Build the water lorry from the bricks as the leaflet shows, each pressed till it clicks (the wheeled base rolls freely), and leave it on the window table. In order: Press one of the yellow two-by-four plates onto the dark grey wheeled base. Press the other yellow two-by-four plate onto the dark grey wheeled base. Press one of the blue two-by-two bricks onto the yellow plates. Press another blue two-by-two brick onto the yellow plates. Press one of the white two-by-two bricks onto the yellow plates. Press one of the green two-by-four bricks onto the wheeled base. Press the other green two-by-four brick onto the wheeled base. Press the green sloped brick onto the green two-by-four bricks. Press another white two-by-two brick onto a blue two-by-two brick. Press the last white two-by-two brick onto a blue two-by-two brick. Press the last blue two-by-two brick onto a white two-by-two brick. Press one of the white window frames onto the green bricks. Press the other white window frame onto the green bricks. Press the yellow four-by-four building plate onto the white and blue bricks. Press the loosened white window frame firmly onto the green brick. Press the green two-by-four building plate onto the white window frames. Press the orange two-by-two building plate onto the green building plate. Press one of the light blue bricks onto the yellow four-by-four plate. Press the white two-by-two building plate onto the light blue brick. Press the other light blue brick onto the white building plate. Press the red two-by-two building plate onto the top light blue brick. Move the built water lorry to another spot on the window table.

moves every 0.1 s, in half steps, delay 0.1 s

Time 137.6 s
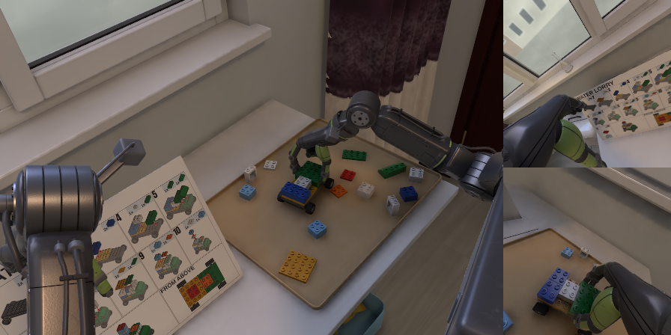C543 R520694453487598482419500559057t514509625i523581625m506581625r490543556l478542551e610676419 L431619335501600500584499446096t515512623i521394624m504394625r487393622l472396602e462610257

R500520498498498496500
R500530498497496494500
R500538496495496494500
R502536498496500498500
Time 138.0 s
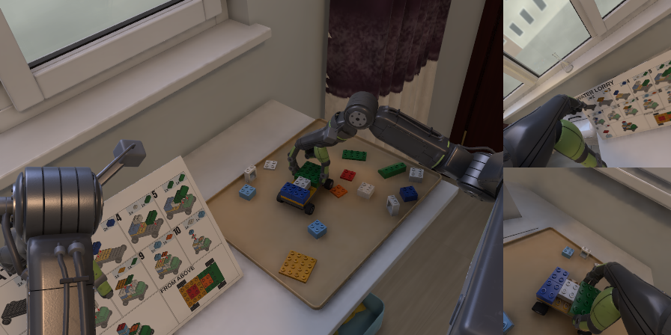C543 R519695452489597481419502558057t515508624i523580625m506580624r490543556l478542551e609676419 L431618334501600501584500446096t515512623i521394624m504394625r487393622l472396602e462610258

R506532497498502502500
R506532497502502500500
R504528496505500493500
R506512497503500494500
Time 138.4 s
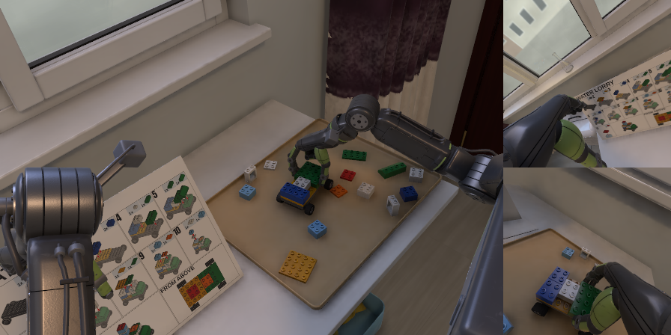C543 R519696452486597482419499559057t515507624i524579625m506579624r490543556l478542551e610677418 L431618334501600501584500446096t515512623i521394624m504394625r487393622l472396602e462610258

R508498501498500498500
R506496501
hold
hold
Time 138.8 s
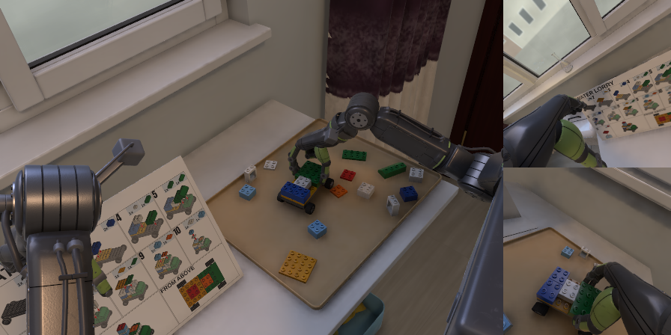C543 R519695453488598482419501559057t515507624i523580625m506580624r490543556l478542551e610676419 L431619335501600500584499446096t515512623i521394624m504394625r487393622l472396602e462610258

hold
hold
hold
hold
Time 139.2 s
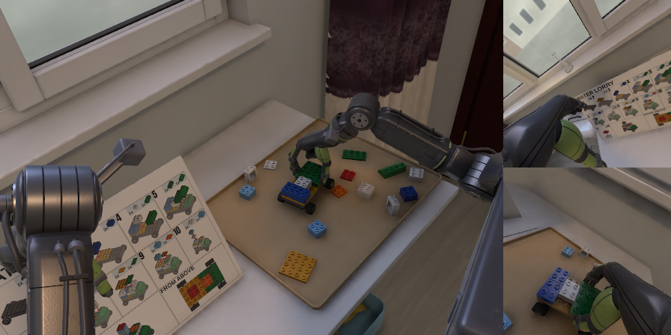C543 R519695453488598482419500559057t515507624i523580625m506580625r490543556l478542551e610676419 L431618335501600500584499446096t515512623i521394624m504394625r487393622l472396602e462610257

hold
R502496498
R497496492
R490496483t504540492i499481497
R483496474
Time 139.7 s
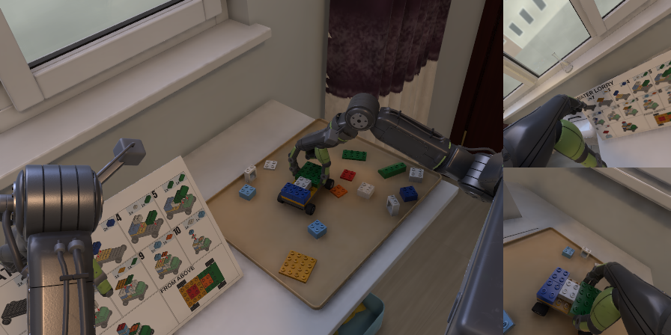C543 R519695452488598482419501559057t515507624i523580625m506580625r490543556l478542551e610676419 L431619335501600500584499446096t515512623i521394624m504394625r487393622l472396602e462610257

R478496468
R481496472
R488498479
R495498489
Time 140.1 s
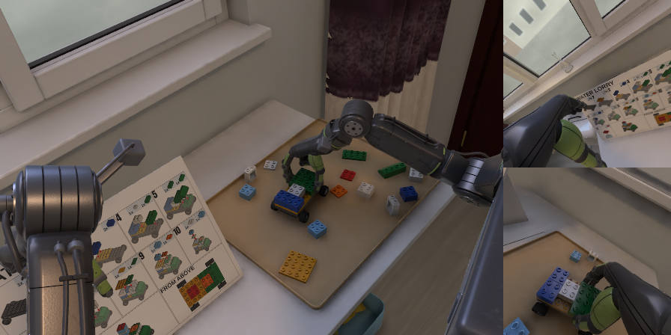C543 R515695446488598482419501559057t515508624i524580625m506580625r490543556l478542551e607678418 L431619335501600500584499446096t515512623i521394624m504394625r487393622l472396602e462610257

hold
hold
hold
hold
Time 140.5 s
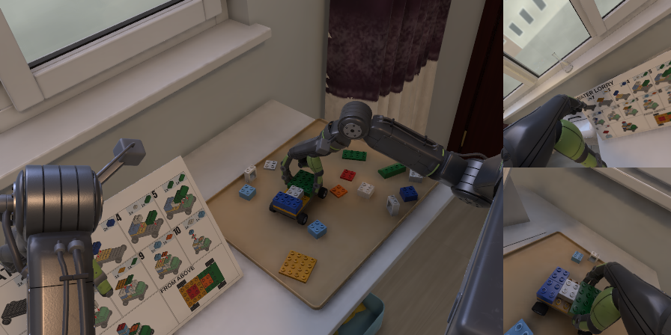C543 R514695445488598482419501559057t515508624i524580625m506580625r490543556l478542551e606678417 L431619335501600500584499446096t515512623i521394624m504394625r487393622l472396602e462610257

Rt502530496i499485498m500486497
Rt501510500i500495500m500495500
Rt500499500i500501500m500501500
Rt500497500i500503500m500503500
Rt500496500i500505500m500505500
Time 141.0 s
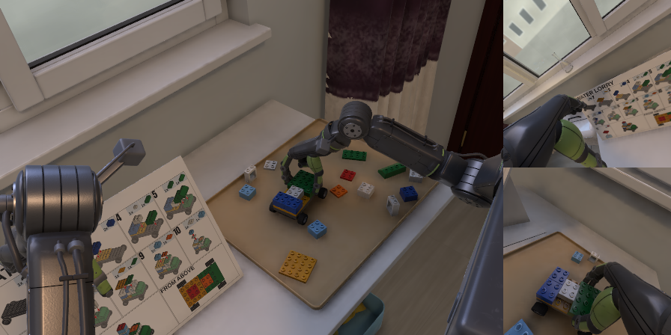C543 R514695445488598482419501559060t516506624i524581625m506581625r490543556l478542551e606678417 L431619335501600500584499446096t515512623i521394624m504394625r487393622l472396602e462610257

Rt500491499i500513500m500513500r500500503l500498504
Rt500494500i500510500m500510500r500499504l500499503
Rt500498500r501497505l501498506
Rm500501500r500498506
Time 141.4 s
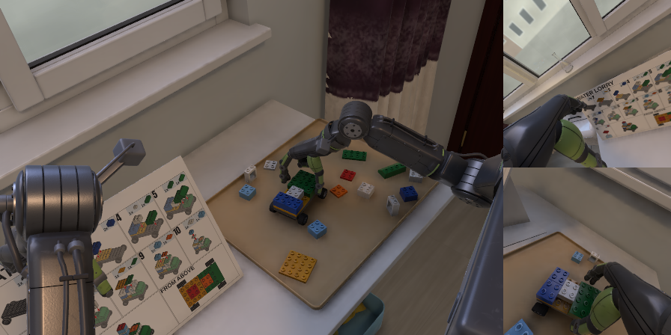C543 R514695445488598482419501559078t515498624i524592625m506592625r490542558l478541553e606678417 L431619335501600500584499446096t515512623i521394624m504394625r487393622l472396602e462610257

Rl500500503
Rt500502500r500501503l500500502
Rr500500502l500500502
R502496498r500500502
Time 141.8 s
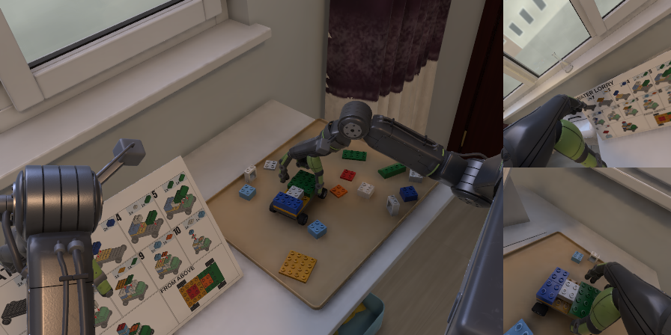C543 R514695445488598482419501559078t515500624i524593625m506593625r490540564l478540558e606678417 L431619335501600500584499446096t515512623i521394624m504394625r487393622l472396602e462610257

R504484500
R510470503
R535464510502492500500l501499501
R562470515504480498500
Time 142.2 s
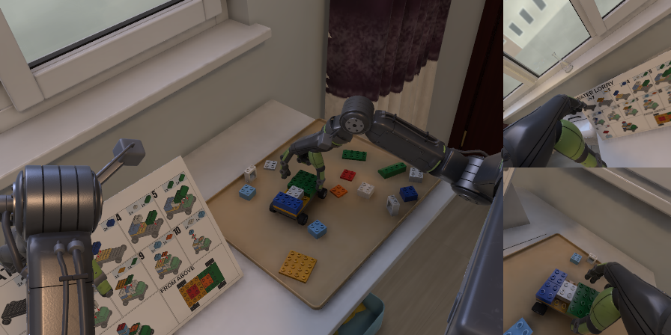C543 R516691445488598482418501558077t515501624i524593625m506593625r490540566l478540559e606677418 L431619335501600500584499446096t515512623i521394624m504394625r487393622l472396602e462610257

R577482520504472498500
R579494521506466497500
R575502520508460497500
R570504518508458497500
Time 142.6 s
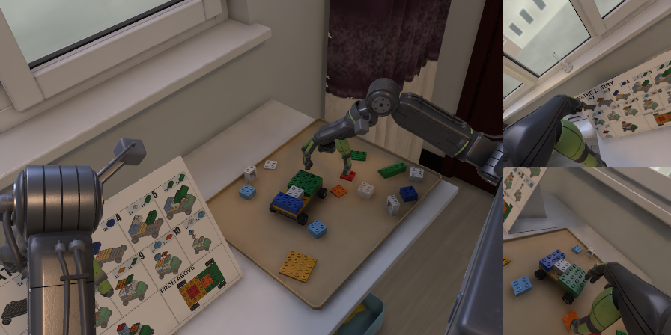C543 R532688450494599485407500538077t515501624i524593625m506593625r490540566l479539560e620671421 L431618335501600500584500446096t515512623i521394624m504394625r487393622l472396602e462610257

R570504518508458497500
R570506516510458499500
R568508517510458499500
R570508518510458499500
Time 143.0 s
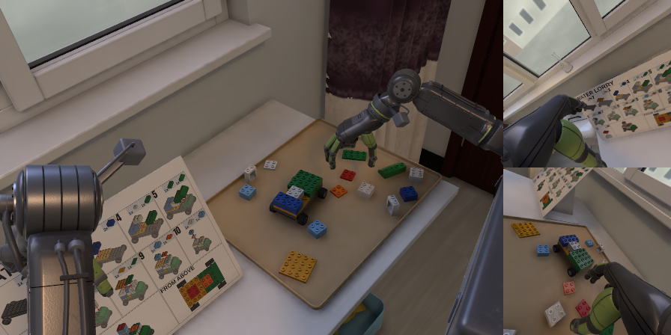C543 R548690454499600490400500506077t515501624i524593625m506593625r490540566l479539560e631665421 L431619335501600500584499446096t515512623i521394624m504394625r487393622l472396602e462610257

R572510518508458501500
R574512518508460501500
R576512518508464501500
R572512516506470501500
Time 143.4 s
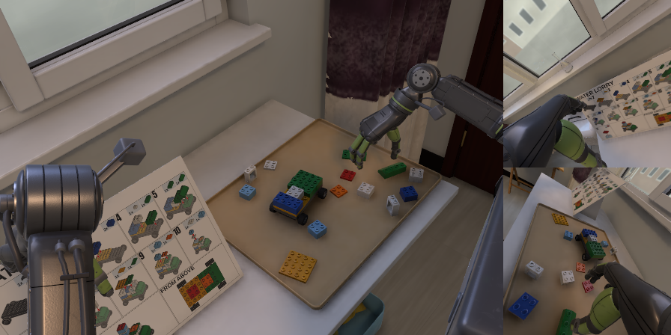C543 R564692459501600497403500476077t515501624i524593625m506593625r490540566l479539560e637662420 L431619335501600500584499446096t515512623i521394624m504394625r487393622l472396602e462610257

R554514512504480502500
R533514506504490500500
R514508502502496498500
hold
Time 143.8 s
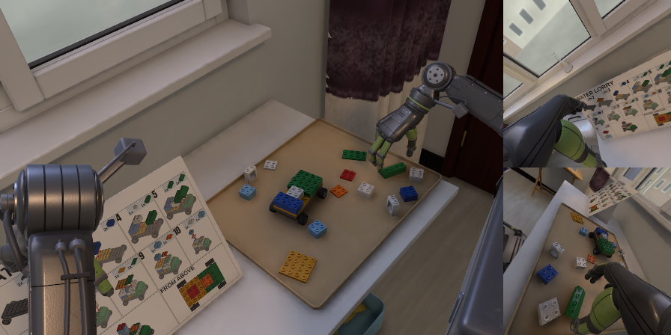C543 R574696462500600500407500463077t515501624i524593625m506593625r490540566l479539560e641661417 L431618335501600500584499446096t515512623i521394624m504394625r487393622l472396602e462610258

R500498498
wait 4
R500496496
hold
hold
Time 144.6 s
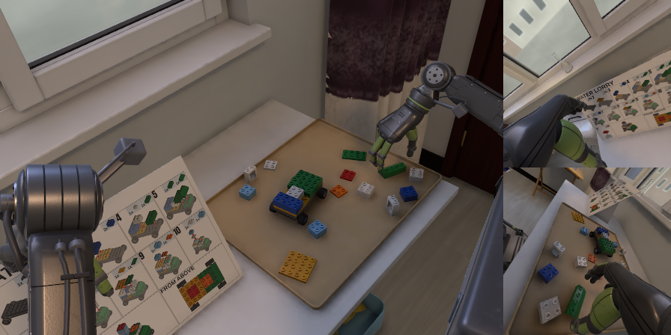C543 R574696462500600500407500463077t515501624i524593625m506593625r490540566l479539560e641661418 L431619335501600500584499446096t515512623i521394624m504394625r487393622l472396602e462610258

hold
R502506498
R502516500
R502526500500498500500
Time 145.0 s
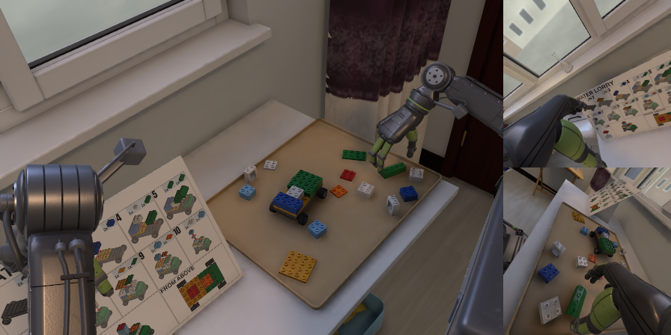C543 R574697462501600500407500463077t515501624i524593625m506593625r490540566l479539560e641661417 L431619335501600500584499446096t515512623i521394624m504394625r487393622l472396602e462610258

R502532500
R500526500
R500516498
hold
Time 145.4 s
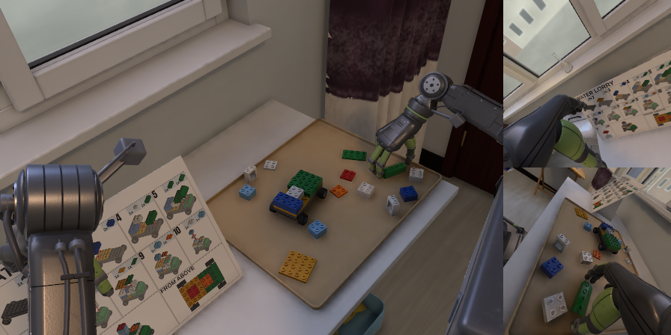C543 R574703462501600500407500462077t515501624i524593625m506593625r490540566l479539560e640663416 L431619335501600500584499446096t515512623i521394624m504394625r487393622l472396602e462610258

R502500498
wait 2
Rt500506500i500494500m500495500
hold
Ri500494500m500495500
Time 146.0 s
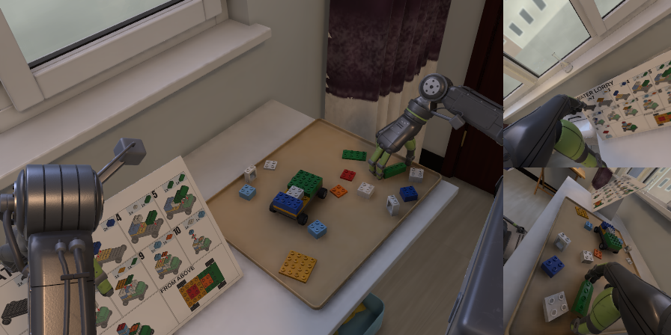C543 R575704462501600500407501462075t515502624i524592625m506592625r490540566l479539560e640664416 L431619335501600500584499446096t515512623i521394624m504394625r487393622l472396602e462610258

Rt500505500i500494500m500495500
Rt499505500i500494500m500495500
Rt499505500i500495500m500495500
Rt499500500i500499500m500495500
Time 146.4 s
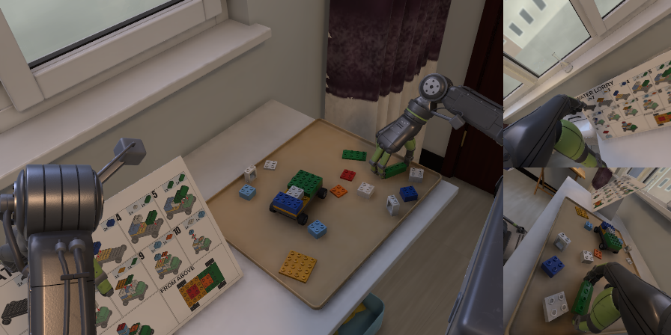C543 R575704462501600500407500463062t515508624i524584625m506585625r490540566l479539560e640664416 L431619335501600500584499446096t515512623i521394624m504394625r487393622l472396602e462610258

Rt501507500i500497500m500497500
Rt502523498i499490500m500491499r500500497l500500498
Rt503537493i499483498m500485496
Rt503539491i498481497m499483495r500500497l501500497
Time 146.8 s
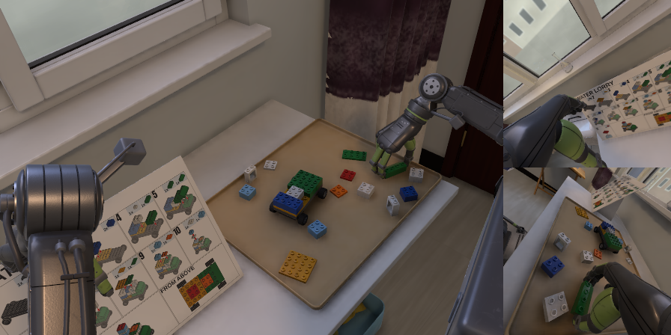C543 R574704462501600500407500463059t515509624i524583625m506583625r490540566l479539559e640664416 L431619335501600500584499446096t515512623i521394624m504394625r487393622l472396602e462610258

Rt503539491i498479497m499481495r500500497l501501497
R500496498r500500497
R500490498r500500497l500500498
R500484498r500500497l500500498
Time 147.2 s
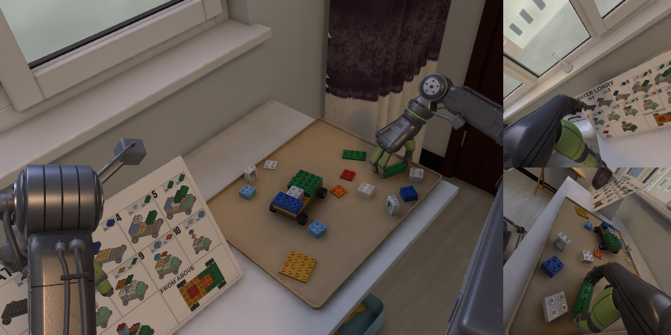C543 R574704462501600500407500463057t515510625i523583625m506583625r490540562l479540556e640663416 L431619335501600500584499446096t515512623i521394624m504394625r487393622l472396602e462610258

R491480495500502502500
R477480492500508502500r500501497l500501498
R456476489500518500500
R438474485500526500500
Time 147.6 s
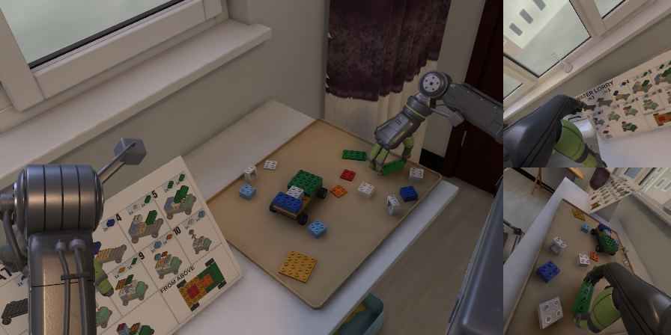C543 R572701462500600500406500465057t515510625i523583625m506583625r490540559l479540553e640663417 L431618335501600500584499446096t515512623i521394624m504394625r487393622l472396602e462610258

R430474482500534500500r500501498l500501498
R430476482500538500500
R432478483500540500500e476518501
R436478483500542500500r499502499
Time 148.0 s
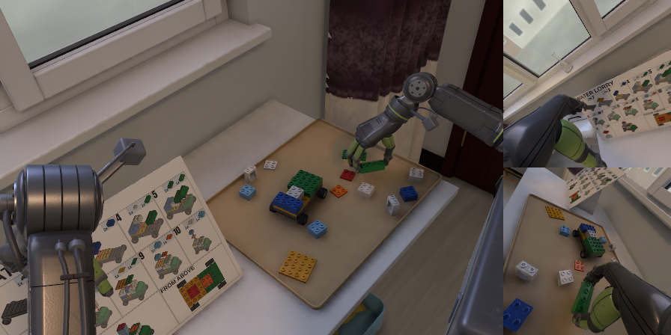C543 R557695458500600500401500489057t515510625i523583625m506583625r490541556l478541551e636665418 L431619335501600500584499446096t515512623i521394624m504394625r487393622l472396602e462610258

R436478483502544500500
R434480483502544500500
R434480481500544500500
R432480481500542502500
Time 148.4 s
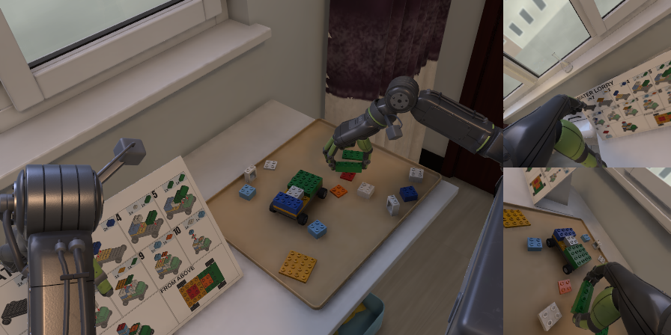C543 R542691455501600500402501521057t515510625i523583625m506583625r490543556l478541551e629668420 L431619335501600500584499446096t515512623i521394624m504394625r487393622l472396602e462610258

R430480482500540502500
R430482482500538500500
R434488483500530500500
R446496486500520502500
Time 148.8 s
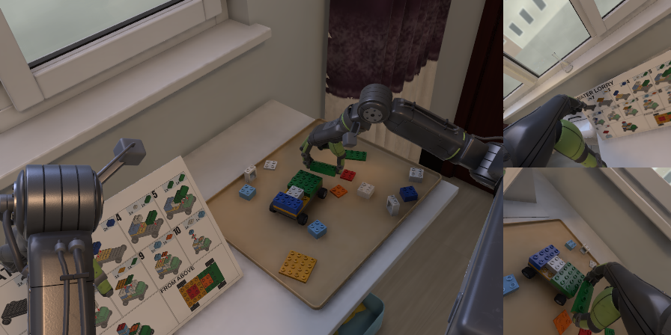C543 R527688451500600500414500550057t515510625i523583625m506583625r490543556l478541551e614672422 L431619335501600500584499446096t515512623i521394624m504394625r487393622l472396602e462610258

R469506491
R489512495500502500500t502539491l500501500
R500508498
hold
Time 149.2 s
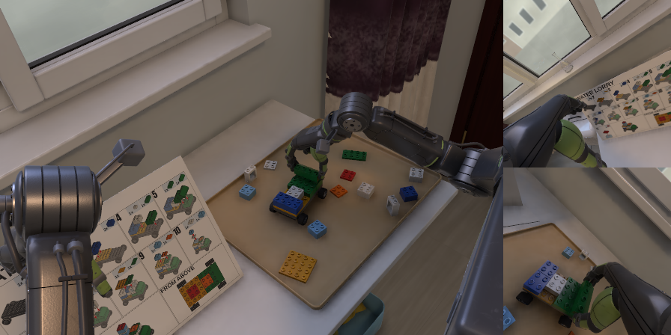C543 R518689449500600500419500558057t515510625i523583625m506583625r490543556l478541551e605674421 L431619335501600500584499446096t515512623i521394624m504394625r487393622l472396602e462610257

hold
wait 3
R502498500
R502498502
hold
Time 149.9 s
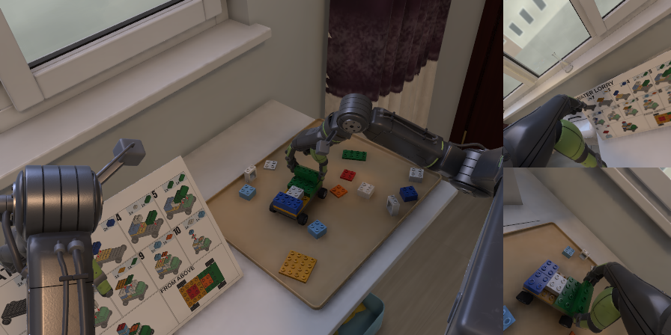C543 R519689449500600500418500558057t514510625i523583625m506583625r489543556l478542551e605675421 L431619335501600500584499446096t515512623i521394624m504394625r487393622l472396602e462610257

hold
R502498498
hold
R500500496498502502500
R500500496494502505500
R500502498
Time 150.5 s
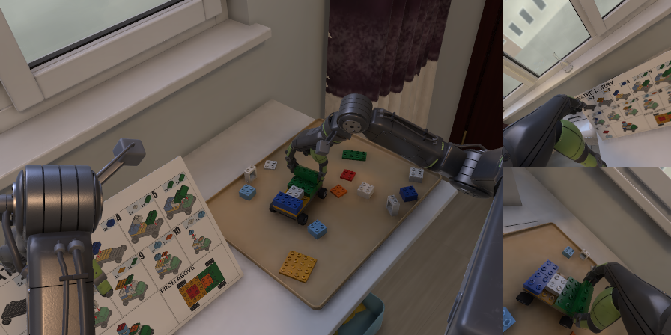C543 R518690449499600499419500559057t514510625i523583625m506583625r489543556l478542551e605675421 L431619335501600500584499446096t515512623i521394624m504394625r487393622l472396602e462610257

R502504502
R502506502
hold
R502502500500498500500
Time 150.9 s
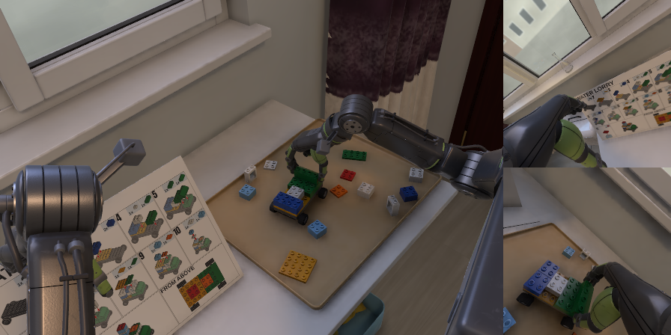C543 R518690450498600497419500559057t514510625i523583625m506583625r489543556l478542551e606675420 L431618335501600500584499446096t515512623i521394624m504394625r487393622l472396602e462610257

R502504498
R500504498500502500500
R498504500500504498500
R500514500
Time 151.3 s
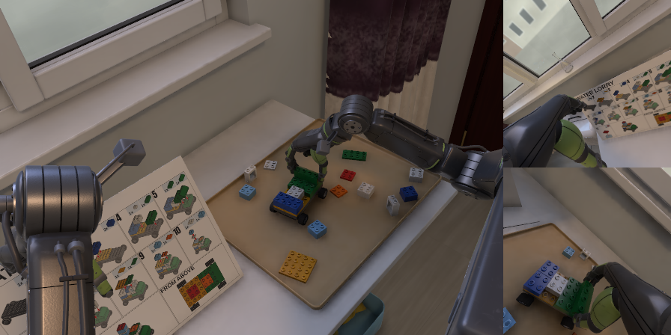C543 R518691449498600497419500559057t514510625i523582625m506583625r489543556l478542551e606675420 L431619335501600500584500446096t515512623i521394624m504394625r487393622l472396602e462610257

R502524500498498496500
R502534500495498494500
R500542500495498494500
R502540500496500498500
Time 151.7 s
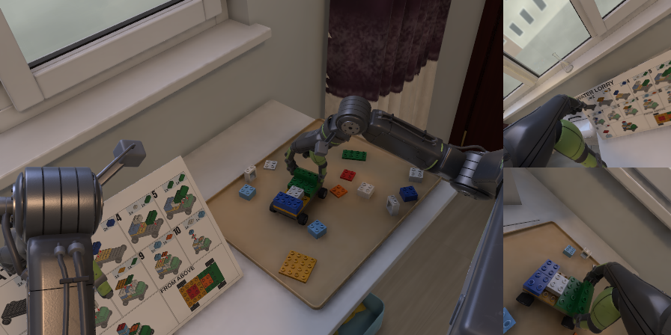C543 R518692450499600497419501559057t514509624i523581625m506582624r489543556l478542551e605675420 L431618334501600501584500446096t515512623i521394624m504394625r487393622l472396602e462610258

R506538499496500502500
R506536497500500500500
R504532496505500493500
R504518496
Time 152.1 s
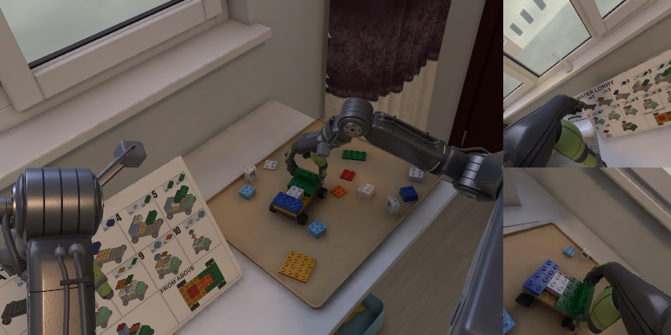C543 R518692450497600498419499559057t514509624i523581625m506581624r489543556l478542551e606676420 L431618334501600501584500446096t515512623i521394624m504394625r487393622l472396602e462610258

R504502500496500498500
R504500500
hold
hold
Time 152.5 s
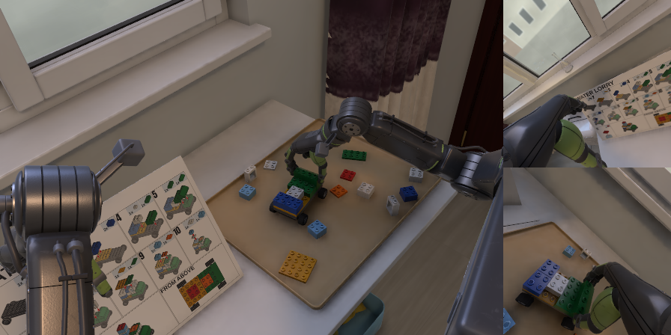C543 R518692450498600498419500559057t514509624i523581625m506582624r489543556l478542551e606676420 L431619335501600500584499446096t515512623i521394624m504394625r487393622l472396602e462610258

R504500498
hold
hold
R504500500t503531495i499485498m500486498
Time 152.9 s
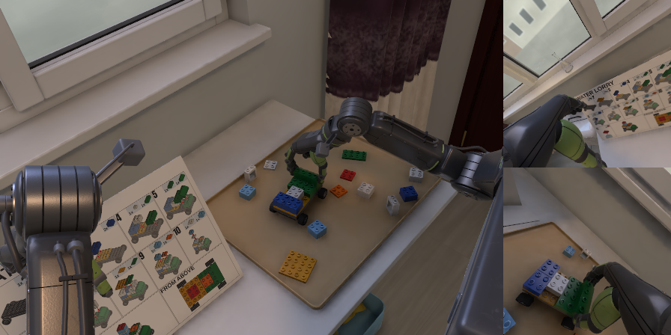C543 R518692449498600498419500559057t514509625i523582625m506582624r489543556l478542551e606676420 L431619335501600500584499446096t515512623i521394624m504394625r487393622l472396602e462610257

R504498500t501511500i500495500m500495500
Rt500499500i500501500m500501500
Rt500497500i500503500m500503500
R502498498t500495500i500505500m500505500
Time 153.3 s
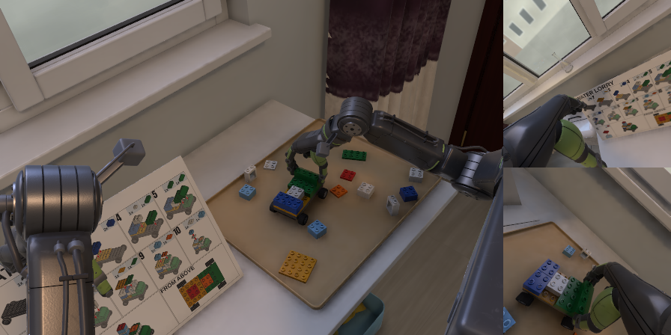C543 R518692450498600498419500559061t515508625i523583625m506583625r489543556l478542551e606676420 L431619335501600500584499446096t515512623i521394624m504394625r487393622l472396602e462610257

R500494498t500492499i500508500m500509500r500498504l501498503
R500480500t500495500i500507500r500499504l501497504
R504464500t500499500i500503500m500502501r500498507l500499504
R516442498i500499500r500500504l501498503
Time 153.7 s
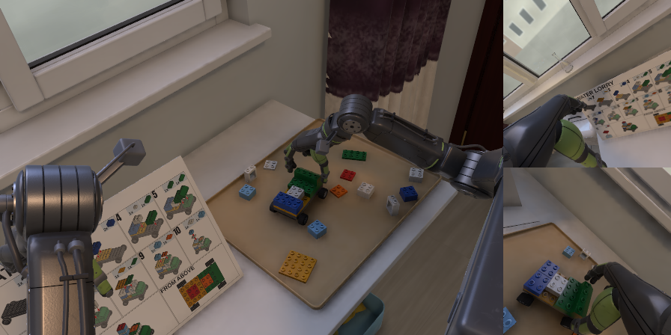C543 R518689450499600497419500559076t514501624i523591625m506592625r490542559l478540554e606675421 L431619335501600500584499446096t515512623i521394624m504394625r487393622l472396602e462610257

R532432494t501502500r500500504l501498503
R559464491r500500502l501499503e542494499
R587506488502500500500r500500502e580506477
R597534487t500501500r500500502e600510459
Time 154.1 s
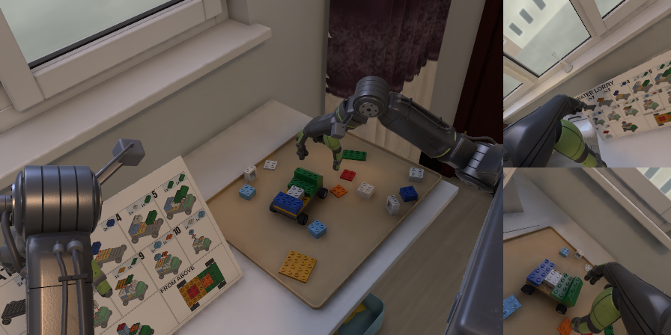C543 R528680448498600498419500559072t515503624i523590625m506590626r490541564l479538558e609672423 L431619335501600500584499446096t515512623i521394624m504394625r487393622l472396602e462610257

R593546488502500498500l500500501e599510447
R587550488502500498500r500499501l500500501e588508438
R577550489502500498500
R555540492r500499501
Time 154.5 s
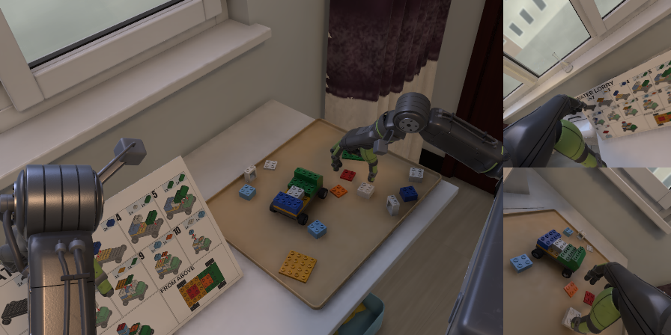C543 R548690446499600500419499559071t515504624i523590625m506590626r490541565l478539559e631674412 L431618335501600500584500446096t515512623i521394624m504394625r487393622l472396602e462610257

R532528494
R514514496
hold
hold
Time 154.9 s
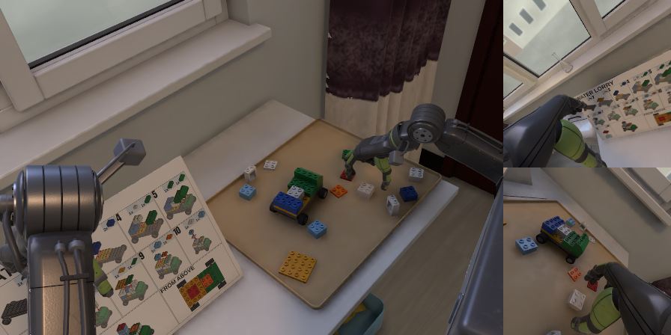C543 R554696445499600500419500559071t515504624i523590625m506590626r490540566l478539559e639675403 L431619335501600500584499446096t515512623i521394624m504394625r487393622l472396602e462610258

hold
hold
R500502500t500505500i500494500m500494500
R500504500t500511500i500488500m500488500
R500506498t500511500i500488500m500488500
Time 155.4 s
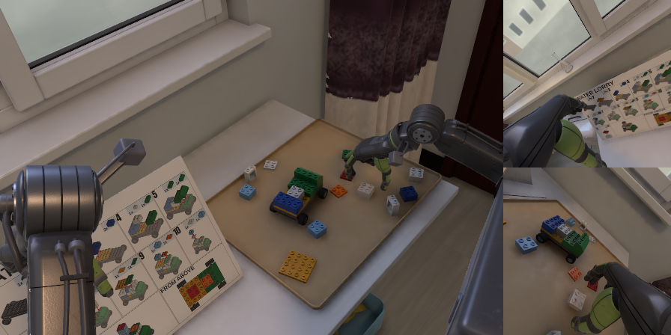C543 R554696445500600500419500559066t515506625i523587625m506587626r490540566l478539559e639675403 L431619335501600500584499446096t515512623i521394624m504394625r487393622l472396602e462610258

R500506498t500503500i500499500m500498500
R500506498t501515498i500494499m500493498r500500498l501501499
R502504498t500503500i500498500m500498500r501500500l501500500
R502502498t500501500i500498500m500498500r501500500
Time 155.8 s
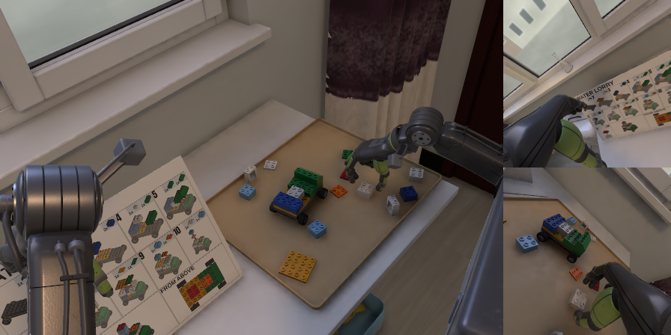C543 R554698445500600500419500559044t516518624i523578625m506577625r490540565l479539559e639676403 L431619335501600500584499446096t515512623i521394624m504394625r487393622l472396602e462610258

R500502500t499496501i500500501m500501501r500500501l500500501
R500510500
R502518498
R502522498
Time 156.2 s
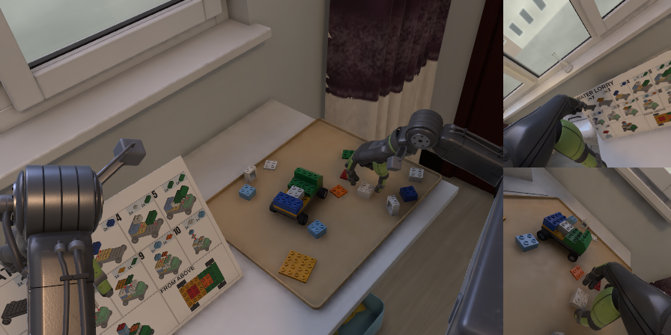C543 R554700445500600500419500559045t515517625i523577626m506577626r490540566l479539559e639676402 L431619335501600500584499446096t515512623i521394624m504394625r487393622l472396602e462610258

R500518500
R500510500
R502502498
R502498498
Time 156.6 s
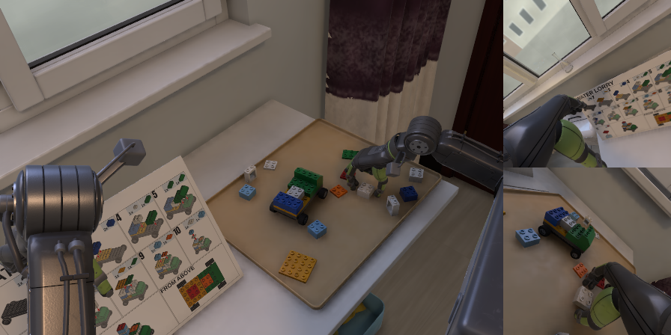C543 R554704445500600500419500559045t515517625i523577626m506577626r490540566l479539560e639677400 L431619335501600500584499446096t515512623i521394624m504394625r487393622l472396602e462610258

hold
Rt500506500i500493500m500495500
hold
Rt500506500i500493500m500494500
Rt500506500i500492500m500494500
